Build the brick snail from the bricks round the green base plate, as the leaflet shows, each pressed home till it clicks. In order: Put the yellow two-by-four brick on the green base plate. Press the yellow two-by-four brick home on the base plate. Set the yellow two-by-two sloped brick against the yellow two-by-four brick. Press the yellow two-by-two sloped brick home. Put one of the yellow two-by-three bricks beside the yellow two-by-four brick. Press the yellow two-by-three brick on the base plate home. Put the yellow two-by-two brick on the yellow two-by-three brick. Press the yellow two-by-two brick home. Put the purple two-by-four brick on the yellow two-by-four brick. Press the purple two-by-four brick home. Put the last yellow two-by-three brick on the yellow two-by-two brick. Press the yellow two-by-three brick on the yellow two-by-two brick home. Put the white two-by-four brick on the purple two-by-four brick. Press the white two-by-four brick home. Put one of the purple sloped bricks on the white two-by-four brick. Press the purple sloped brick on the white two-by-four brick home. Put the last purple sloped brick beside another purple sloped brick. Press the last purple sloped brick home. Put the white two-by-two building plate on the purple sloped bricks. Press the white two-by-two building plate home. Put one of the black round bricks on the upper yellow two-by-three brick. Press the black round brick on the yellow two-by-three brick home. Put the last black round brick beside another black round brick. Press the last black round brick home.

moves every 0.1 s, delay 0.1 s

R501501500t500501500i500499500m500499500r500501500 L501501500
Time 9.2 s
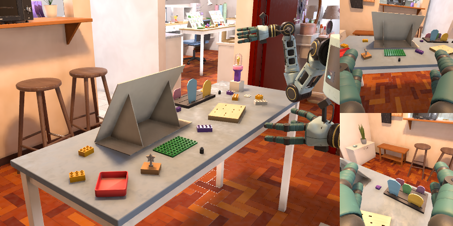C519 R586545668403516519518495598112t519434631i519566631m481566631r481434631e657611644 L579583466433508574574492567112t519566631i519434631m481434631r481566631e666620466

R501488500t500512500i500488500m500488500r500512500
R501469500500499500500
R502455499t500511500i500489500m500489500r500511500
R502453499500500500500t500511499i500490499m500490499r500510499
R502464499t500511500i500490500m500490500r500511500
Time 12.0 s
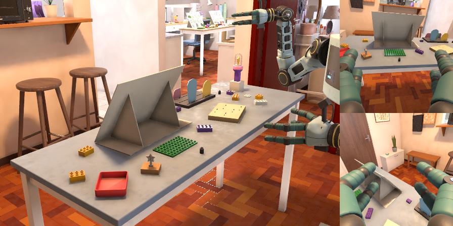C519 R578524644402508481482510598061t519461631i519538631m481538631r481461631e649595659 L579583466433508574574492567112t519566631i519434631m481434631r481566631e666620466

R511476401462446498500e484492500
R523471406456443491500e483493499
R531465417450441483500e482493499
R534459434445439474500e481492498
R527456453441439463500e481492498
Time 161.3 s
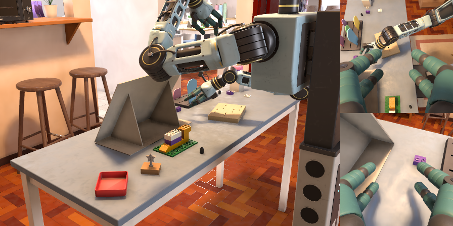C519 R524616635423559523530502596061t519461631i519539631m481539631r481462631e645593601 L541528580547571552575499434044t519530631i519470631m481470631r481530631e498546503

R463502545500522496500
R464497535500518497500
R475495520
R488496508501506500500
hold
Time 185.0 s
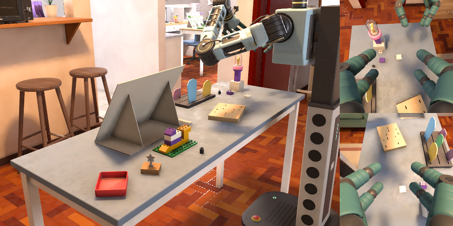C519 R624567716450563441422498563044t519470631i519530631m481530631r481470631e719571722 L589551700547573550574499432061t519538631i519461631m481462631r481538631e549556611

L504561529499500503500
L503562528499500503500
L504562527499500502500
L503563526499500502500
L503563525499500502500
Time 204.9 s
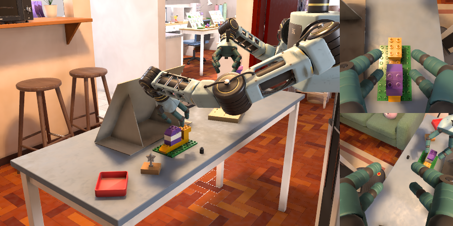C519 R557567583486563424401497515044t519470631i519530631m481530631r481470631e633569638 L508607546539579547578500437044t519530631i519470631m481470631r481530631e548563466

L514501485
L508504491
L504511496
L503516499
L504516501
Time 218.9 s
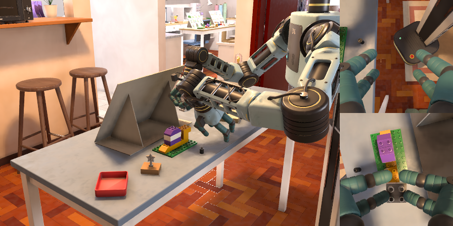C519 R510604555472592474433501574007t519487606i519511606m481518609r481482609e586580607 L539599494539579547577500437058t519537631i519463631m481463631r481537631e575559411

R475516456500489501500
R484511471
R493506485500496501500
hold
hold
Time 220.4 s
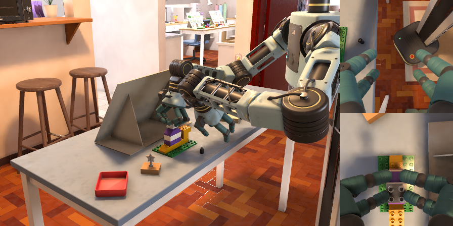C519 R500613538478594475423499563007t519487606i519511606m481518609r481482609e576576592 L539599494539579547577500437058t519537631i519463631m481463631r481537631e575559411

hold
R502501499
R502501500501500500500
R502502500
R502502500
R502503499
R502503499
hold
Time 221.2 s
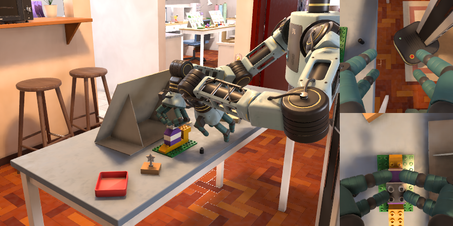C519 R500614539478594475423499563007t519487606i519511606m481518609r481482609e576576592 L539599494539579547577500437058t519537631i519463631m481463631r481537631e575559411

R502503499
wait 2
Rt500499501i500501500m500494496r500506497
Rt500493503i500507503m500500499r500499500
Rt500488505i500514506m500507502r500493503
Rt500487504i500515505m500509503r500490503
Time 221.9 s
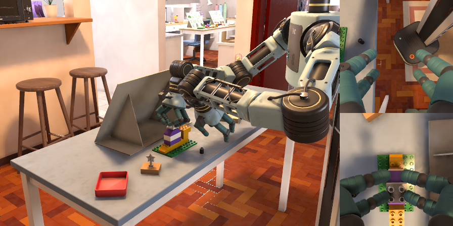C519 R500614539478594475423499563014t519483608i519514607m481518609r481482608e576577592 L539599494539579547577500437058t519537631i519463631m481463631r481537631e575559411

Rm500510503r500490503
hold
Rm500502501r500498501
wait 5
R501501498
hold
hold
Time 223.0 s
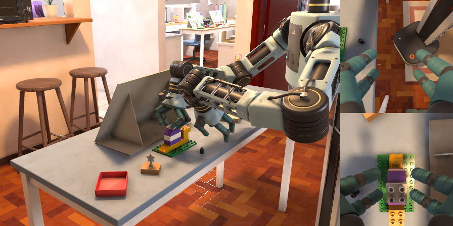C519 R500615539478594475423499563038t519473611i519527611m481528612r481472612e576577592 L539599494539579547577500437058t519537631i519463631m481463631r481537631e575559411

R501500498
hold
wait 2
R502493499
R502487498
R506485495
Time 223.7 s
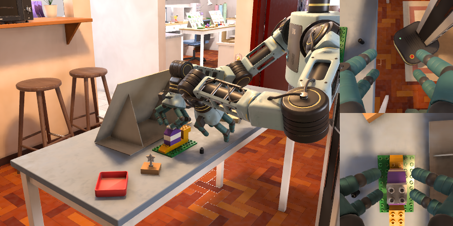C519 R500613538478594475423499563038t519473611i519527611m481528612r481472612e576576592 L539599494539579547577500437058t519537631i519463631m481463631r481537631e575559411

R511489491
R516495487
R518500485
R515504488
R509508493
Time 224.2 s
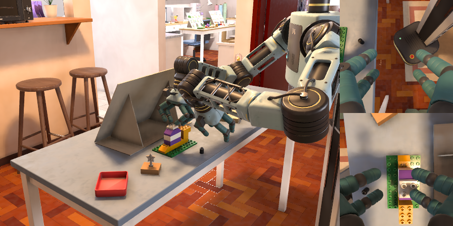C519 R504610535478594475423499563038t519473611i519527611m481528612r481472612e576577592 L539599494539579547577500437058t519537631i519463631m481463631r481537631e575559411

R504515497
R502520499
R501517499
R502511499m500501500
R502502499m500502502
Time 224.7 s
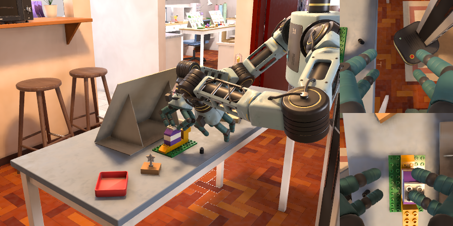C519 R505614534478594476422498563038t519473611i519527611m481525610r481472612e578579591 L539599494539579547577500437058t519537631i519463631m481463631r481537631e575559411

R501493500m500503503
R495482504m500504504
R489475509e486483507
R491479508m500501500
hold
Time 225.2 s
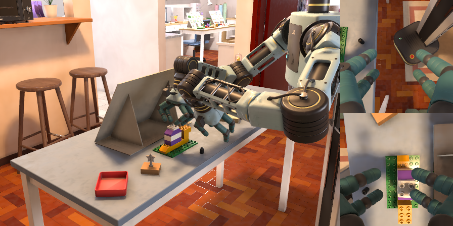C519 R503609536478594475423499563038t519473611i519527611m481528613r481472612e576577592 L539599494539579547577500437058t519537631i519463631m481463631r481537631e575559411

Rm500499499
hold
hold
R507509495
R511517491
R511523492
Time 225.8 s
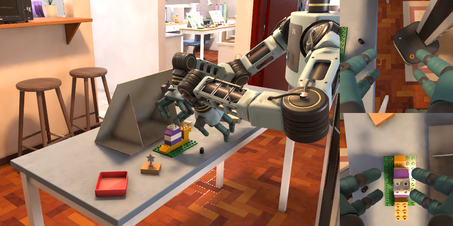C519 R503607536478594475423499563038t519473611i519527611m481527612r481472612e575575592 L539599494539579547577500437058t519537631i519463631m481463631r481537631e575559411

R506523495
R502519498
R500514500
Rm500502502
Rm500503503
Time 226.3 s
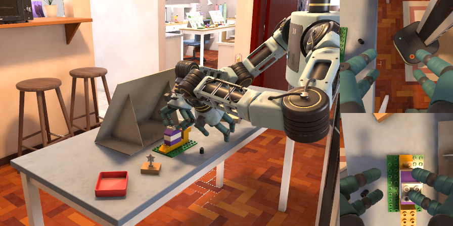C519 R505614535478594475423498563038t519473611i519527611m481525609r481472612e578578592 L539599494539579547577500437058t519537631i519463631m481463631r481537631e575559411

R503498498500500499500m500504504
R503489498m500505505
R497479503m500505505
R491473508m500502502
R491478508m500500499
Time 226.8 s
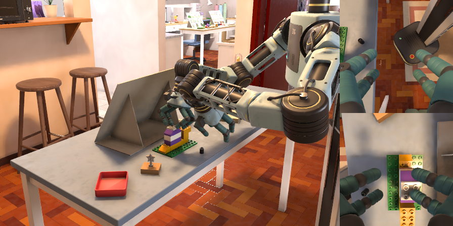C519 R504612535478595476423498563038t519473611i519527611m481528613r481472612e577577592 L539599494539579547577500437058t519537631i519463631m481463631r481537631e575560411

Rm500499499
Rm500499499
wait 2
Rt500499501i500501501
Rt500495507i500505507m500504506r500495506
Rt500483515i500517516m500517515r500483515
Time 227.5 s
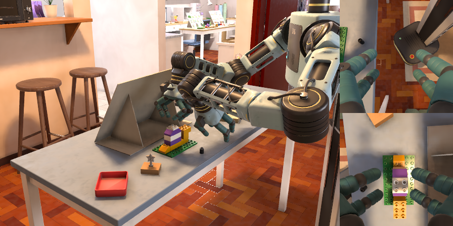C519 R502606537479595475423499563038t519473612i519527611m481528612r481472612e575575592 L539599494539579547577500437058t519537631i519463631m481463631r481537631e575559411

Rt500471518i500530518m500530518r500470518
Rt500469512i500529514m500529514r500471514
Ri500519506m500519506r500481506
Rt500490500i500513501m500512501r500488501
hold
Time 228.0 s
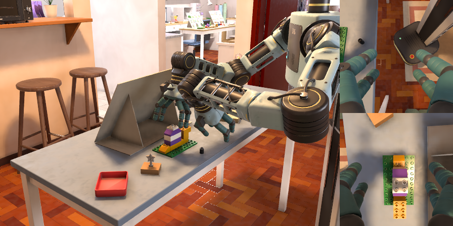C519 R502606537479595475423499563106t519437631i519559632m481559632r481440632e575575592 L539599494539579547577500437058t519537631i519463631m481463631r481537631e575559411

hold
R502497499t500506500i500494500m500494500r500506500 L521498494
R504492498t500512500i500488500m500489500r500511500 L540495491
R516481496496502504500t500512500m500489500r500511500 L551498489
R530474494491504507500t500511499i500490499m500490499r500510499 L548503489
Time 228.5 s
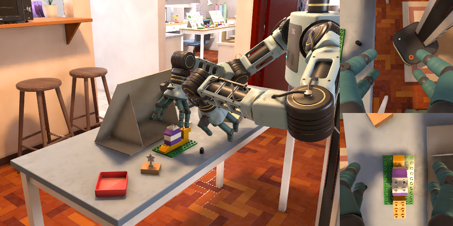C519 R502605537479595475423499563104t519440631i519560632m481560632r481440632e574575592 L544598494539579547577500437058t519537631i519463631m481463631r481537631e578557408

R543478492487506511500t500511499i500490499m500490499r500510499 L533506491
R548489491486507513500t500512500i500489500m500489500r500510500e542527530 L518505494
R548505490486508513500t500513501i500488500m500488500r500512500
R545519489486508513500t500513500i500488500m500488500r500512500
R539534489486508513500t500512500i500489500m500489500r500511500
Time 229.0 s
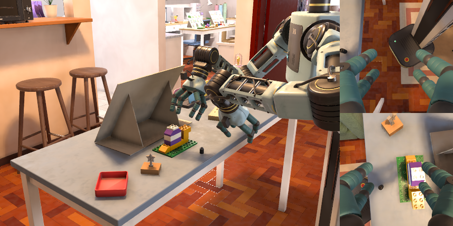C519 R517598535462585463428499570069t519459631i519544631m481544631r481455631e588584601 L556599492539579547577500437058t519537631i519463631m481463631r481537631e585550402

R532544490487507514500t500511500i500488500m500488500r500512500
R523548492489506513500t500505500i500489500m500489500r500512500
R514545494491505510500t500504500i500495500m500495500r500505500
R507532496494503507500t500501500
R504519497t500506499i500493498m500493498r500507498
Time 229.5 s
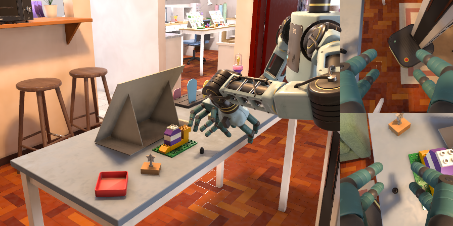C519 R528613531444568454436500577040t519473631i519529631m481529631r481471631e614594606 L556599492539579547577500437058t519537631i519463631m481463631r481537631e585550402

Rt500501500i500499500m500499500r500501500
R502503498t500505499i500492498m500492498r500508498
Rt500498500i500500501m500500501r500500501
hold
hold
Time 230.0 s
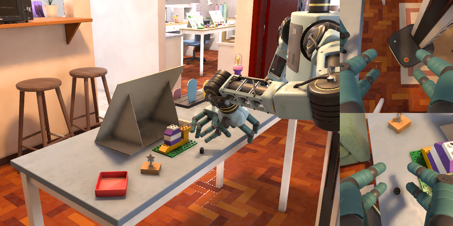C519 R528617531441565452437500578030t519477630i519524630m481523630r481476630e618594606 L556599492539579547577500437058t519537631i519463631m481463631r481537631e585550402

Ri500501500r500499500
R501502497m500501500
hold
hold
R501502498
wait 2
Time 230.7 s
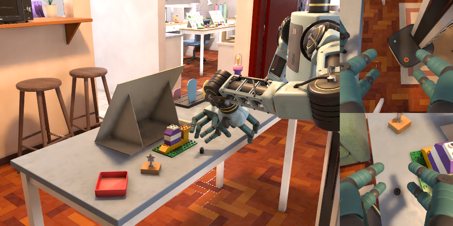C519 R528617531441565452437500578035t519474631i519526631m481526631r481474631e618595606 L556599492539579547577500437058t519537631i519463631m481463631r481537631e585550402

hold
R503516499
R504529500501500499500e500496508
R504534500
R503528500
R502519499
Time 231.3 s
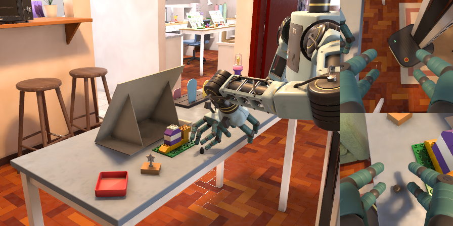C519 R529625531442566453437500578035t519474631i519526631m481526631r481474631e619595606 L556599492539579547577500437058t519537631i519463631m481463631r481537631e585550402

hold
hold
R502502498
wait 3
R500501499t500505501i500494500m500493500r500506500
Rt500511501i500488500m500488500r500512500
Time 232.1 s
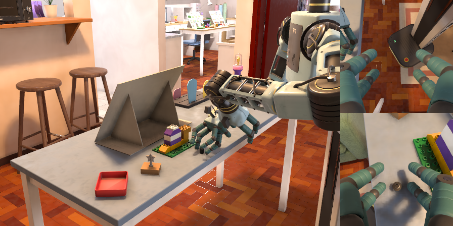C519 R529629531442566453437500578035t519474631i519526631m481526631r481474631e620595606 L556599492539579547577500437058t519537631i519463631m481463631r481537631e585550402

Rt500504500i500497500m500496499r500503500
Rt500509497i500486496m500486496r500514496
Rt500504500i500496500m500496500r500504500
Rt500510497i500486495m500486495r500514495
Rt500517492i500476487m500474486r500526486
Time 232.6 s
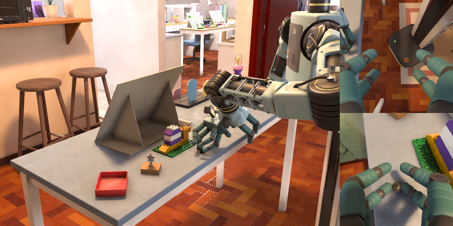C519 R528629531442566453437500578011t519486630i519513630m481515630r481485630e620595606 L556599492539579547577500437058t519537631i519463631m481463631r481537631e585550402

Rt500520488i500471481m500468479r500532479
Rt500510495i500484491m500474486r500525486
Rt500503499i500494497m500482492r500517492
R501498498t500496502i500503502m500492497r500508497
R501493498t500491503i500511504m500499500r500499500
R501484498m500499500r500501500
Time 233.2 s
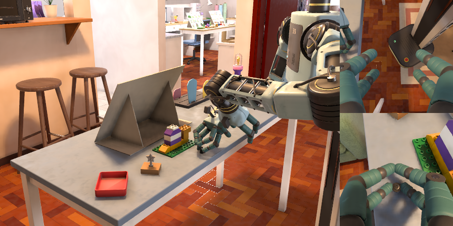C519 R528629531442566453437500578000t519492628i519504626m481513630r481487630e620595606 L556599492539579547577500437058t519537631i519463631m481463631r481537631e585550402

R502476498t500497501i500505502m500496499r500504499
R498469505t500506498i500492497m500488495r500513495
R492465517500501500500t500514494i500481490m500478489r500523489
R486464529500502500500t500516492i500477487m500473485r500527485
R482465536500502500500t500509495i500486492m500476487r500524487e482481532
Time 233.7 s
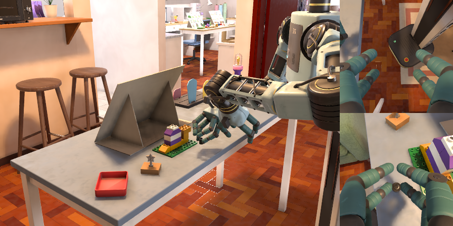C519 R527618534441566453438500578000t519491628i519505626m481513630r481487630e617594608 L556599492539579547577500437058t519537631i519463631m481463631r481537631e585550402

R480469540500502500500t500502499i500496498m500484492r500516493
R478473543501502500500t500496502i500506502m500493497r500506498
R479480543501502500500t500492503i500512504m500500499r500499500
R480486540501502500500m500499500r500500499 L502501497
R485493531500502500500t500501500i500499500m500491497r500508497
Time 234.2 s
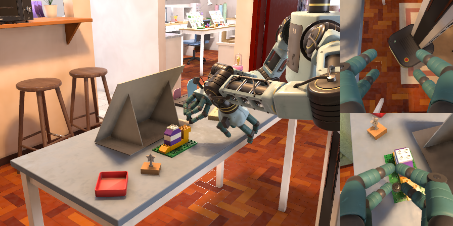C519 R518605551440566455440500580003t519489629i519508627m481514630r481486630e612587619 L556599492539579547577500437058t519537631i519463631m481463631r481537631e585550402

R492497517t500510496i500486494m500481492r500519492
R497500506t500518491i500474485m500471483r500529483
Rt500515492i500478486m500471482r500530483
R501501498t500508496i500488493m500476487r500524487
Rt500501500i500497499m500485493r500516493
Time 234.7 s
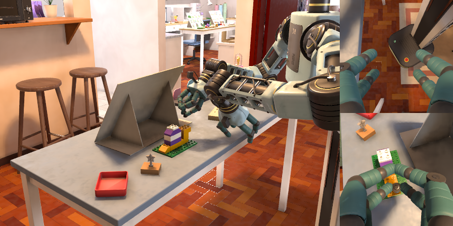C519 R514603559439566456441500581000t519493627i519503625m481513630r481487629e612584622 L556599492539579547577500437058t519537631i519463631m481463631r481537631e585550402

R502503498t500494502i500506503m500494498r500506498
R502510498t500491503i500512504m500501500r500500501
R502519498m500499500r500501500
R501522498t500501499i500499499m500490496r500509496
R501521498t500512495i500484492m500479490r500521490
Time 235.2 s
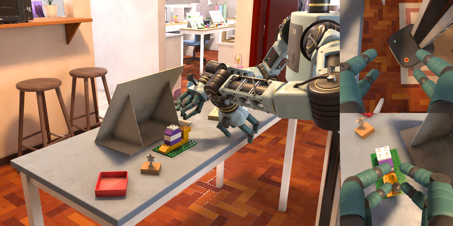C519 R514606559439566456441500581012t519485630i519513629m481515630r481485630e612584622 L556599492539579547577500437058t519537631i519463631m481463631r481537631e585550402

R502515498t500520490i500472483m500468481r500532481
R502510498t500517491i500475484m500467479r500533479
Rt500510495i500485491m500472483r500528483
Rt500504499i500494497m500480490r500520490
Rt500498501i500503501m500489495r500511495
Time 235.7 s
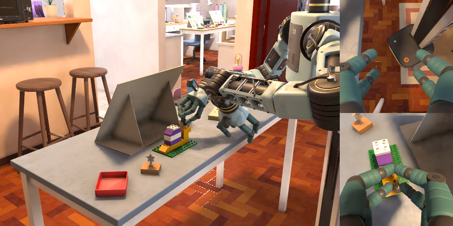C519 R514611560439566456442500581000t519493626i519503624m481513630r481487630e614585621 L556599492539579547577500437058t519537631i519463631m481463631r481537631e585550402

Rt500491503i500512504m500499499r500501499
Rt500491503i500513505m500499500r500501500
Rt500497501i500505502m500495498r500505498
Rt500509497i500488495m500482492r500518492
Rt500520490i500472483m500469481r500531481
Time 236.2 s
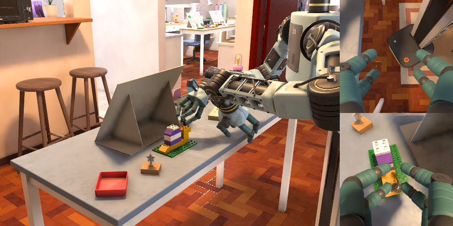C519 R514611560439566456442500581011t519485629i519513628m481514630r481486630e614585621 L556599492539579547577500437058t519537631i519463631m481463631r481537631e585550402

Rt500521488i500470480m500465476r500536476
Rt500513492i500480487m500467479r500533479
Rt500507496i500489494m500475486r500525486
R502502498t500501500i500498499m500483492r500517492
R502503498t500494502i500507503m500493497r500507497
Rt500490504i500514505m500500501r500500501
R502504498m500499500r500501500
